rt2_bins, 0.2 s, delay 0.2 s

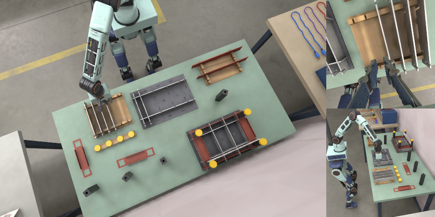R 449 -284 951, 1 1 -100, 0 -100 -1, 18. Base. Camera 824 -124 2031, -20 10 -98, 38 92 2

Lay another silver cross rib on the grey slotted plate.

0 127 126 127 128 128 129 222 128 128 128
